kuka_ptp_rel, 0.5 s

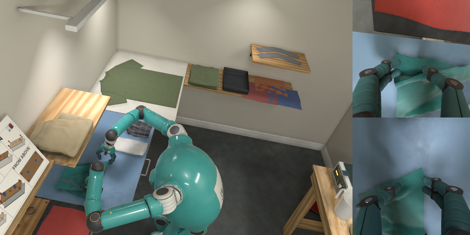R joints 89 60 -60 114 73 -92 -107, 502 -153 846, 19 -2 -98, -98 2 -19, 44, tips 0 -31 146, 12 30 147, -12 30 147. L joints 93 53 -63 111 -108 93 80, 502 107 846, 20 2 -98, 98 5 20, 43, tips 0 31 146, 12 -30 147, -12 -30 146. Torso joints 403. Base. Camera 68 1099 2351, 2 -77 -64, -98 -14 13

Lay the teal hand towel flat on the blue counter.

R: PTP_REL {A1 0.88, A2 -0.92, A3 0.56, A4 -3.37, A5 5.81, A6 -0.34, A7 -10.73}
R: GRIP(43.4)
L: PTP_REL {A1 0.44, A2 -0.43, A3 1.10, A4 -3.41, A5 6.22, A6 0.00, A7 -9.84}
